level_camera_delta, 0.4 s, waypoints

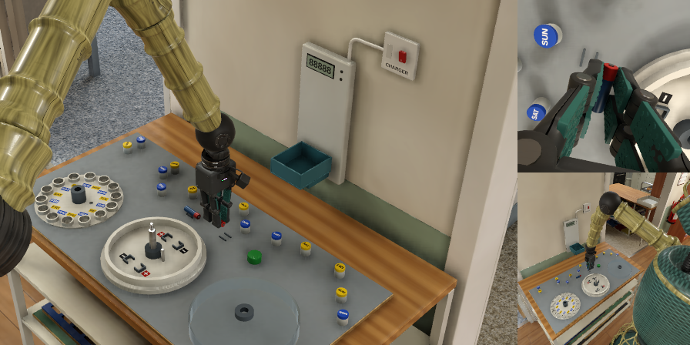R -77 1152 1445, 0 100 1, -71 0 -71, 13. Base. Camera 1243, 1 58 81, 100 -2 0

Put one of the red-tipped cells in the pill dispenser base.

R390437434500500500495 B500500500
